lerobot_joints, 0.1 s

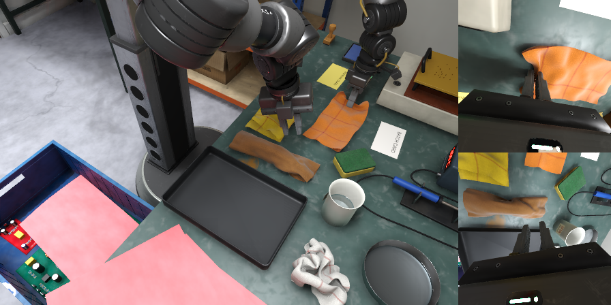R joints 69 21 -115 98 -47 -35 45, 469 -120 164, 26 12 -96, 88 37 28, 20. L joints 57 11 -123 38 -35 12 -50, 531 223 14, 0 -13 -99, -1 -99 13, 6. Torso joints 945. Base. Camera 637 -634 741, -35 51 -79, 83 56 0
{"right_j1.pos": 69.3, "right_j2.pos": 21.0, "right_j3.pos": -114.9, "right_j4.pos": 97.8, "right_j5.pos": -46.8, "right_j6.pos": -35.2, "right_j7.pos": 45.4, "right_grip.pos": 18, "left_j1.pos": 56.6, "left_j2.pos": 11.0, "left_j3.pos": -123.4, "left_j4.pos": 37.8, "left_j5.pos": -35.1, "left_j6.pos": 11.6, "left_j7.pos": -50.1, "left_grip.pos": 5, "t1.pos": 944.8, "forward.pos": 0.0, "left.pos": 0.0, "turn_left.pos": 0.0}

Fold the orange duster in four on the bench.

{"right_j1.pos": 69.3, "right_j2.pos": 21.1, "right_j3.pos": -114.8, "right_j4.pos": 97.7, "right_j5.pos": -46.8, "right_j6.pos": -35.1, "right_j7.pos": 45.3, "right_grip.pos": 18, "left_j1.pos": 56.2, "left_j2.pos": 10.6, "left_j3.pos": -123.4, "left_j4.pos": 37.0, "left_j5.pos": -34.7, "left_j6.pos": 12.3, "left_j7.pos": -50.2, "left_grip.pos": 4, "t1.pos": 944.5, "forward.pos": 0.0, "left.pos": 0.0, "turn_left.pos": 0.0}
